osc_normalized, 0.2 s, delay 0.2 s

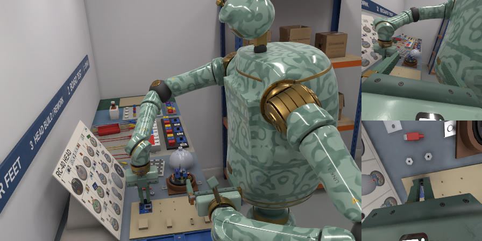R 444 -75 26, 0 -2 -100, -100 -2 1, 11. L 243 144 208, 2 -100 -1, -100 -2 0, 110. Base. Camera 380 923 718, -8 -92 -37, -99 11 -7

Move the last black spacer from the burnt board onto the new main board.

[-0.003, -0.002, 0.029, 0.000, 0.000, 0.000, 0.85, 0.000, 0.000, 0.000, 0.000, 0.000, 0.000, -1.00, 0.000, 0.000, 0.000]
